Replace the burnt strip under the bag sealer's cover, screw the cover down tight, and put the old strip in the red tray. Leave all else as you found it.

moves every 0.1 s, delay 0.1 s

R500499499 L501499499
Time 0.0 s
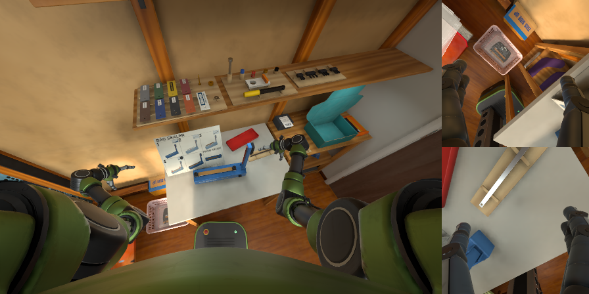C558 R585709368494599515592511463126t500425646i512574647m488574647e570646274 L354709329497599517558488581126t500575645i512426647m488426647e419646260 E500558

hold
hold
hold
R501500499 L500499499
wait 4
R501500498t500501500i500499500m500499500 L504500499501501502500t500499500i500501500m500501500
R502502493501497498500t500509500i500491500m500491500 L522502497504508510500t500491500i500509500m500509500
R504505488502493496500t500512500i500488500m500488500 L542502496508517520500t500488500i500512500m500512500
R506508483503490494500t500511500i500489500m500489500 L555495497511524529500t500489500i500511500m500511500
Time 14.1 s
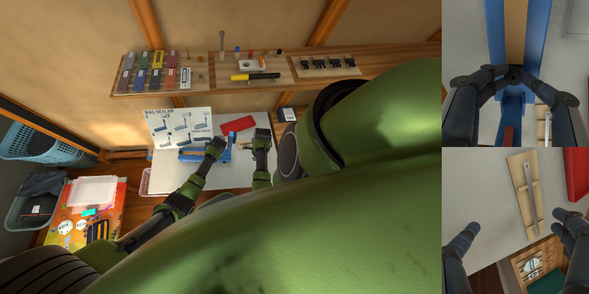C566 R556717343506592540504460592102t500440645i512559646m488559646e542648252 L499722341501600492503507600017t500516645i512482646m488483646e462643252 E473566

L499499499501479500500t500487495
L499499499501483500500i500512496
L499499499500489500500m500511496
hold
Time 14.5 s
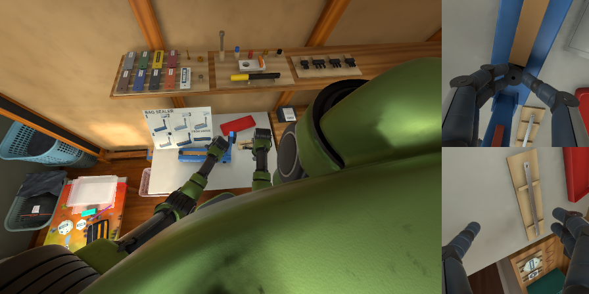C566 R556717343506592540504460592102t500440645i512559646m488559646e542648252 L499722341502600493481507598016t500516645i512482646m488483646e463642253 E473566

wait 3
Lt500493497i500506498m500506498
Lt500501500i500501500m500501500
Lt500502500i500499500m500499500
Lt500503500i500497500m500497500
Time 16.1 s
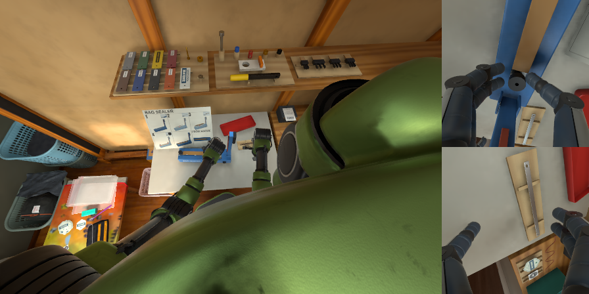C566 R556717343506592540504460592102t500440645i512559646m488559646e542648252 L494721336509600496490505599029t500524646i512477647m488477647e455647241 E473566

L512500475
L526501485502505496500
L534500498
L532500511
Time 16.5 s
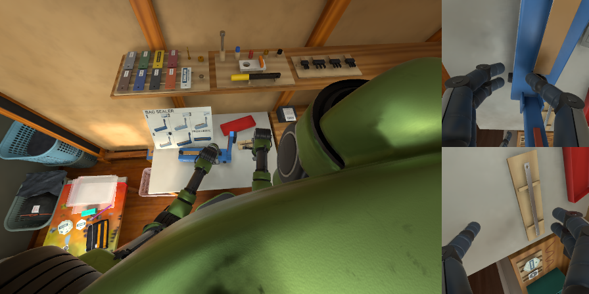C566 R556716344506592540504460592102t500440645i512559646m488559646e543648253 L499721330517599500502500600027t500521645i512477647m488477647e454648236 E473566

L522500522500500500500t500505501
L504500524t500506502
L486500522t500505501
L472498512t500501500
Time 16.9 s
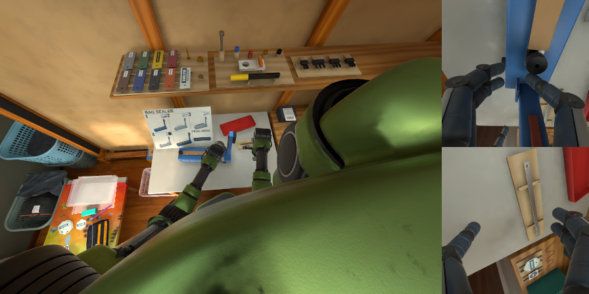C566 R556717343506592540504460592102t500440645i512559646m488559646e542648252 L504721336517599499503500600031t500525646i512477647m488477647e457646243 E473566

L465498501
L469498488
L481498478t500497500
L498499475
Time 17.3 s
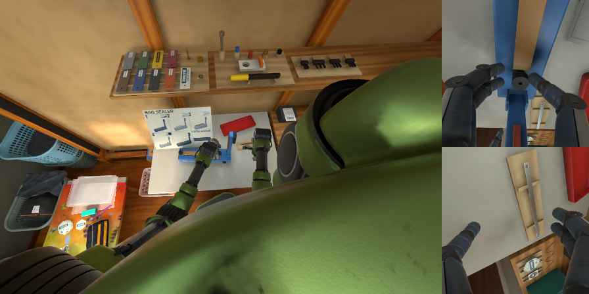C566 R556717343506592540504460592102t500440645i512559646m488559646e543648252 L494721336518598499502500600032t500526646i512477647m488477647e454648238 E473566

L515500476t500499500
L527501485
L534500498
L532500511
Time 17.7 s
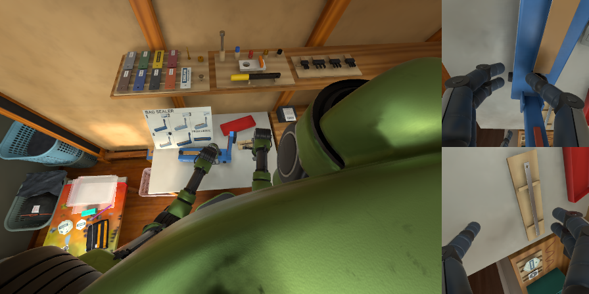C566 R556717343506592540504460592102t500440645i512559646m488559646e543648253 L498721330517599500502500600027t500521645i512477647m488477647e454648236 E473566

L522500522t500505501
L504500525t500507501
L486500522t500505501
L472498512t500501500
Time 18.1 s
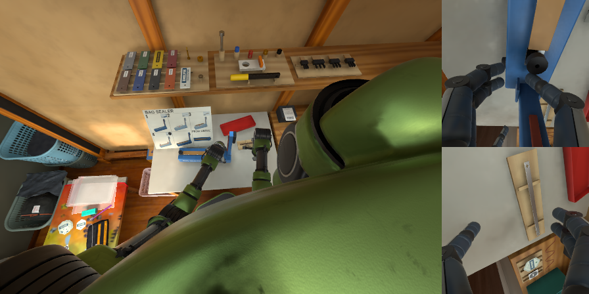C566 R556717343506592540504460592102t500440645i512559646m488559646e542648252 L504721336517599499502500600031t500525645i512477647m488477647e457646243 E473566

L465497500t500499500
L469497488
L480498478t500497500
L498499475
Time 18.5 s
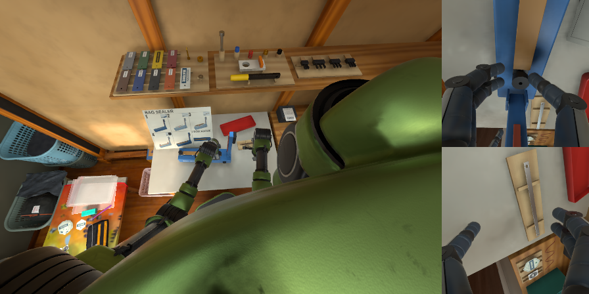C566 R556717343506592540504460592102t500440645i512559646m488559646e543648252 L494721336518598499502500600032t500526646i512477647m488477647e454648238 E473566

L515501476t500499500
L527501485
L534500498
L532500511
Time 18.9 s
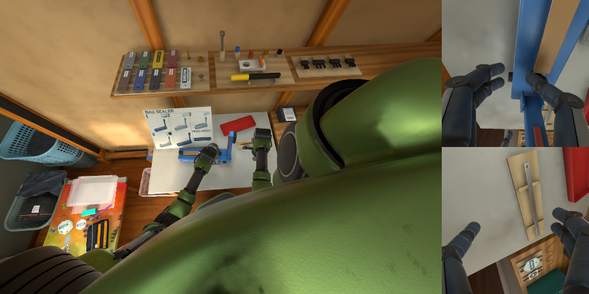C566 R556717343506592540504460592102t500440645i512559646m488559646e543648253 L498721330517599500502500600027t500521645i512477647m488477647e454648236 E473566

L522500522t500505501
L504500525t500506501
L486500522t500506501
L473499512t500501500
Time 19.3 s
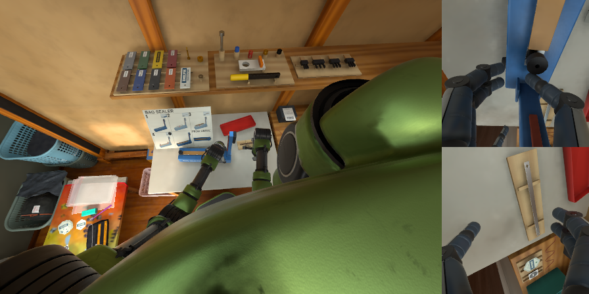C566 R556717343506592540504460592102t500440645i512559646m488559646e542648252 L504721336517599499502500600031t500525645i512477647m488477647e457646243 E473566

L465498501
L469497488t500498500
L479498478t500497500
L497499475
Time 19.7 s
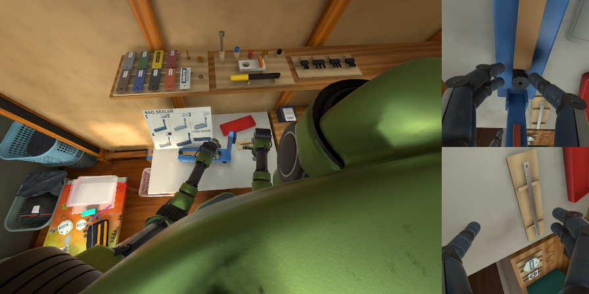C566 R556717343506592540504460592102t500440645i512559646m488559646e542648252 L494721336518598499502500600032t500526646i512477647m488477647e453648238 E473566

L515500476
L527501485
L535500498
L532500511
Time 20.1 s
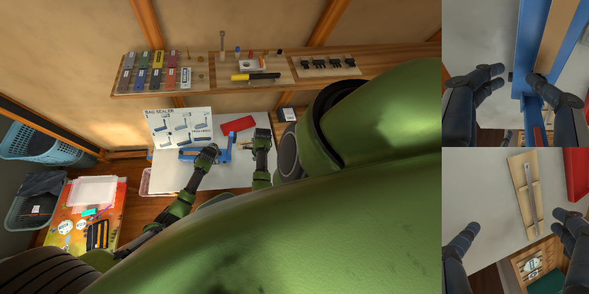C566 R556717343506592540504460592102t500440645i512559646m488559646e543648253 L498721330517599500502500600027t500521645i512477647m488477647e454648236 E473566

L522500522t500505501
L504500525t500507501
L486500522
L472498512t500501500
